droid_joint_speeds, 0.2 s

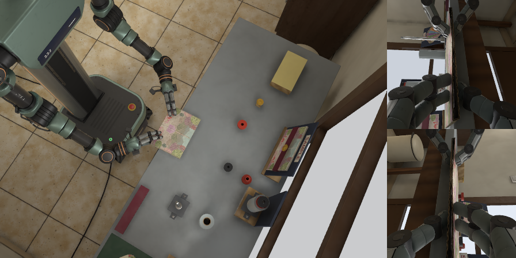R joints 1 0 55 111 -55 -130, 498 -54 762, 64 77 -8, 5 6 100, 0, tips 0 -8 144, 12 9 146, -12 10 146. L joints -1 1 57 112 -54 -129, 496 67 765, 65 -75 -8, -5 6 -100, 0, tips 0 11 145, 12 -7 146, -12 -7 146. Torso joints 754. Base. Camera 814 -322 2189, -13 25 -96, 87 49 1

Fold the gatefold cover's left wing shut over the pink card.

[0.01, 0.00, -0.01, 0.00, 0.00, 0.00, 1.00, 0.000, 0.000, 0.000, 0.000, 0.000, 0.000, 0.000, 0.000, -0.005, 0.00, 0.00, 0.00, 0.00, 0.00, 0.00, 1.00, 0.000, 0.006, 0.006, 0.000, 0.000, 0.005, 0.000, -0.006, 0.006, 0.000, 0.000, 0.000, 0.00]
